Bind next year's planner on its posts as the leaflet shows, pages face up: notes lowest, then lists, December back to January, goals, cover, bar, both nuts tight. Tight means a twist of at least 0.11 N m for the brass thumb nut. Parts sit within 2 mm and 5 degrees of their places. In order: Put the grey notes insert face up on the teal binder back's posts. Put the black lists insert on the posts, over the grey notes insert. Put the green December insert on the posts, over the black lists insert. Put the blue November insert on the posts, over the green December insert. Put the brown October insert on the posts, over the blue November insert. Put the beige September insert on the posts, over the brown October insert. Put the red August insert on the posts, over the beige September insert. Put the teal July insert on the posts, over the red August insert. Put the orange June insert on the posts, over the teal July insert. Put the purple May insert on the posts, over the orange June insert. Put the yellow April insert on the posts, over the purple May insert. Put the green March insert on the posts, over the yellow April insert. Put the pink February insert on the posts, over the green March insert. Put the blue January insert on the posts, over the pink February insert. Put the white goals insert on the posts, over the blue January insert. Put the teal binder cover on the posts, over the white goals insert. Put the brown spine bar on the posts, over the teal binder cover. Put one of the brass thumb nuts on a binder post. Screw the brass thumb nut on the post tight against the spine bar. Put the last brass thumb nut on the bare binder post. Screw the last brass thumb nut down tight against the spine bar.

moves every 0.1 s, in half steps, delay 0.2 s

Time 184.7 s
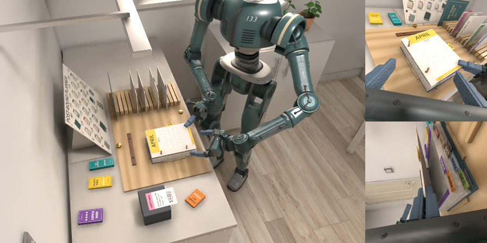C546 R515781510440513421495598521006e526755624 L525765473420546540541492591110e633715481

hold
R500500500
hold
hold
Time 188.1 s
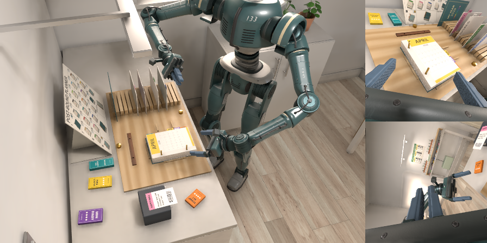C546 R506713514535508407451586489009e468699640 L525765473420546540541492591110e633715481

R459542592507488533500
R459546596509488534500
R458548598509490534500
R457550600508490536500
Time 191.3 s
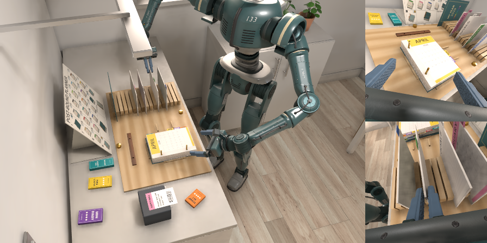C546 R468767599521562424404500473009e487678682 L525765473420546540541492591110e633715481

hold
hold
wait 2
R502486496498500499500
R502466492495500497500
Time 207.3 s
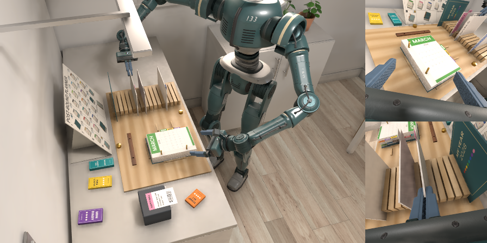C546 R441765591520561423404498474003e480690672 L525765473420546540541492591110e633715481

R509410480484498496500
R510392473481498494500
R511388472479500493500
R511386472479500493500
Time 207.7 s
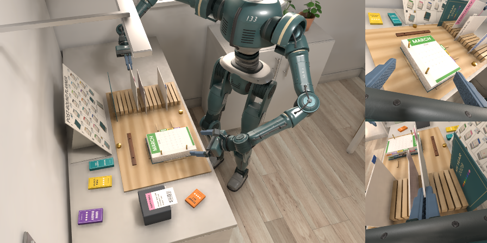C546 R443749588521553418404497473003e482683675 L525765473420546540541492591110e633715481

R511386472479498493500
R511388472481500494500
R511390467481500494500
R512402457481502490500
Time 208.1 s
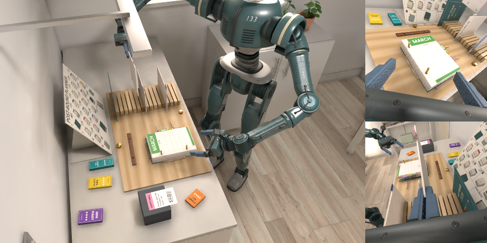C546 R445725582524539411404498474003e484676678 L525765473420546540541492591110e633715481

R514418444483504486500
R517438427485508481500
R517452414487510477500
R519464401487512473500
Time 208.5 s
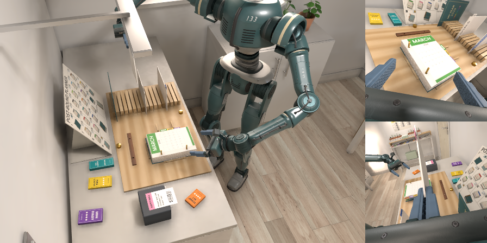C546 R448708570524526407403504476003e484677677 L525765473420546540541492591110e633715481

R519472394488514471500e468548458
R520476391491514470500
R520476391491514470500
R520480391492514468500
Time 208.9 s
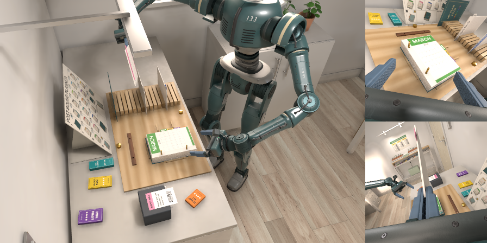C546 R452701549519515403404523484003e477687668 L525765473420546540541492591110e633715481

R520478392489516469500
R520482395489516469500
R524488401491514470500
R525496411493514471500
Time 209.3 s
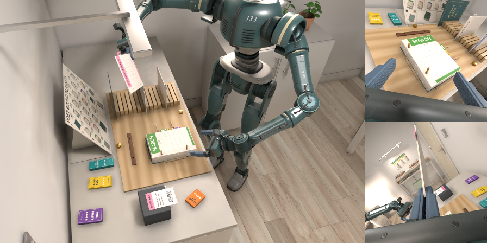C546 R457696526511505401410544492003e471695653 L525765473420546540541492591110e633715481

R527504421493516471500
R532514433492516473500
R536524442492516473500
R539534453492516473500
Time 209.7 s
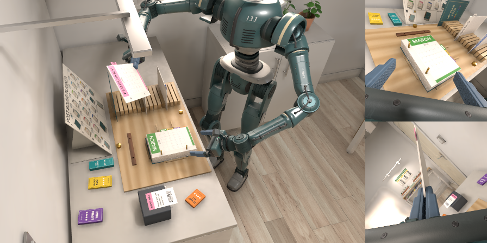C546 R463696509501498400421561498003e468698639 L525765473420546540541492591110e633715481

R541540463494518474500
R544548474494518474500
R550558484494518474500e535584473
R552568496493518476500
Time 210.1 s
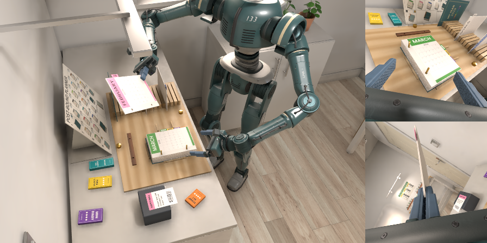C546 R471705501487495401435576504003e471709630 L525765473420546540541492591110e633715481

R556574505494518477500
R559580513494518477500
R559586516494518477500
R560590519494520477500
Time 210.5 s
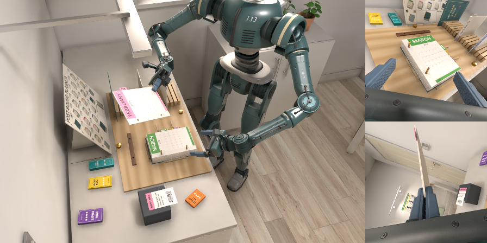C546 R483720501473494404451586509003e482729628 L525765473420546540541492591110e633715481

R561590522495520475500
R563592523495518475500e587562506
R561590522496518478500e586552505
R561590522496518478500e587546504
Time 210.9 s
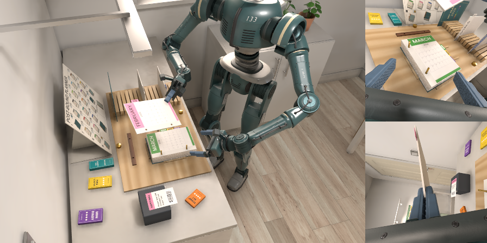C546 R495739506459497409469594512003e500745629 L525765473420546540541492591110e633715481

R561592522494518477500e588540502
R561590522494518477500e582530499
R558588520496518478500e574522494
R544578510498514483500
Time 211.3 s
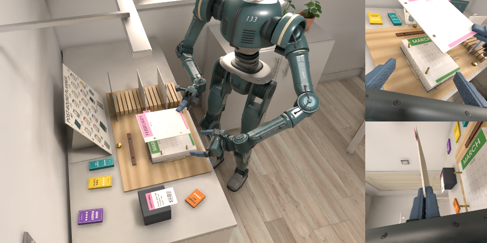C546 R508759510446503416487599511003e519753630 L525765473420546540541492591110e633715481

R527566501499508488500
R512548495
R504532493
R498516495500500500500
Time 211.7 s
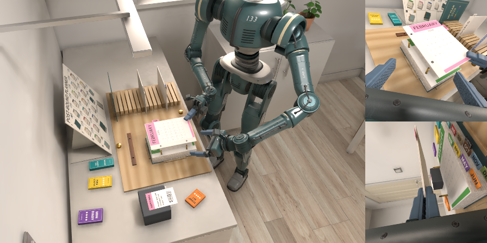C546 R515773511441507420497599511003e527756627 L525765473420546540541492591110e633715481

hold
hold
hold
hold
R500500500
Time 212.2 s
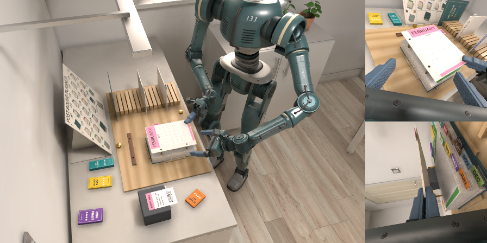C546 R515775511441507420497599511003e527756626 L525765473420546540541492591110e633715481

R502502501
R502506501
R500510500
R500512500
R500510500
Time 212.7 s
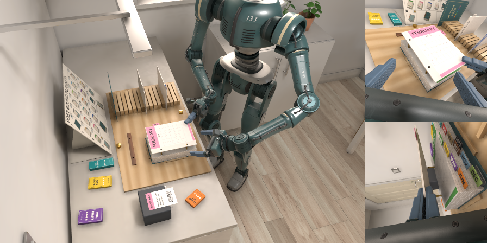C546 R515776511441507420497599511003e527756626 L525765473420546540541492591110e633715481

R500510500
R500508500
hold
hold
